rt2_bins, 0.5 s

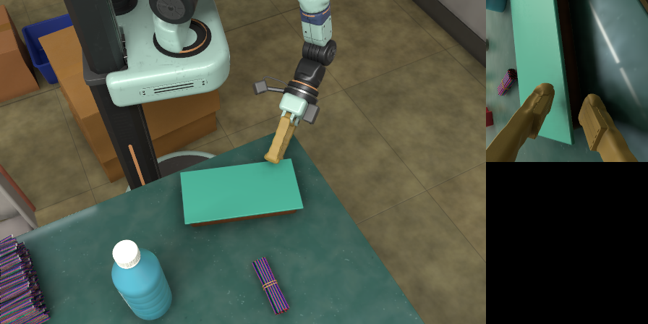R 199 -237 37, -53 -62 -58, 38 44 -81, 26. Camera 15 -726 803, 13 53 -84, 97 -23 0

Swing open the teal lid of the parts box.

0 127 120 146 148 136 142 189
